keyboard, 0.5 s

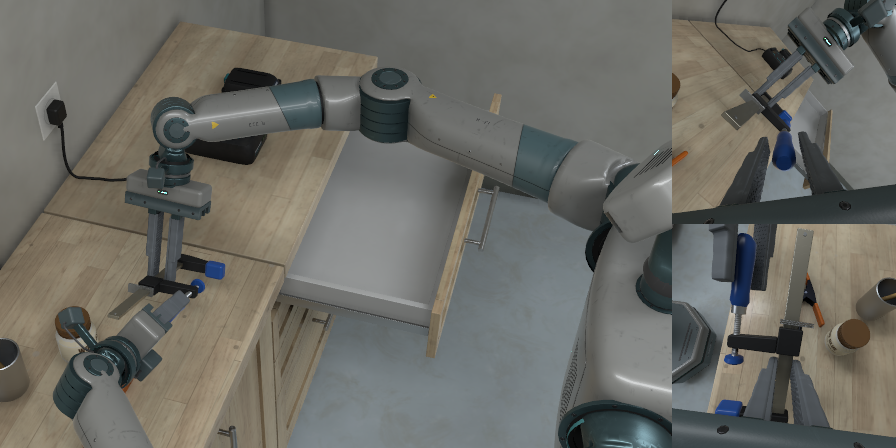R -268 1207 1099, -13 91 -41, -95 0 30, 19. L -235 1163 985, 27 43 86, 62 -76 18, 41. Camera 2224, 1 70 71, 100 -2 0

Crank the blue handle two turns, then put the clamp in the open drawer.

R> x19 L> d1 i3 e5 j10 x40
